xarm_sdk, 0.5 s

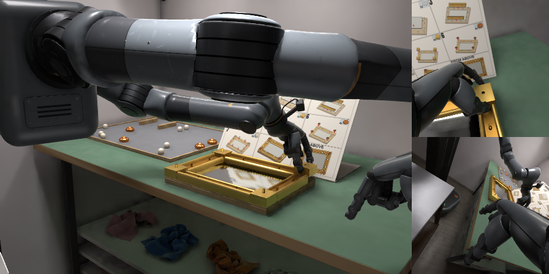R 456 -526 104, -1 1 -100, -10 100 1, 71, tips 17 -13 122, 29 105 124, 6 43 75, -13 40 67. L 666 -148 59, 11 -37 -92, -89 -45 7, 25, tips 16 -17 124, 26 -72 125, 6 -45 63, -14 -43 56. Base. Camera -112 -860 393, 53 81 -25, 84 -55 1
right.set_servo_cartesian([456.0, -525.7, 103.7, 179.5, -0.8, -174.5])
right.set_gripper_position(625)
right.move_thumb(17.0, -12.8, 121.9)
right.move_index(29.0, 105.1, 123.8)
right.move_middle(5.6, 43.4, 75.1)
right.move_ring(-13.1, 39.9, 66.7)
left.set_servo_cartesian([666.3, -148.0, 58.7, 175.7, -22.3, -61.6])
left.set_gripper_position(219)
left.move_thumb(16.4, -17.0, 123.5)
left.move_index(25.8, -71.9, 125.1)
left.move_middle(5.6, -44.6, 63.4)
left.move_ring(-13.6, -43.0, 56.4)
base.move(0.0, 0.0, 0.0)

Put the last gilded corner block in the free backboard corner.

right.set_servo_cartesian([456.1, -525.6, 103.6, 179.5, -0.8, -174.5])
right.set_gripper_position(619)
right.move_thumb(17.1, -12.5, 122.1)
right.move_index(28.8, 104.8, 123.8)
right.move_middle(5.6, 43.4, 75.0)
right.move_ring(-13.1, 39.9, 66.6)
left.set_servo_cartesian([665.6, -147.7, 46.9, 175.7, -22.2, -61.6])
left.set_gripper_position(85)
left.move_thumb(19.5, -36.0, 120.5)
left.move_index(24.3, -54.2, 120.4)
left.move_middle(5.6, -44.6, 63.8)
left.move_ring(-13.4, -42.7, 56.4)
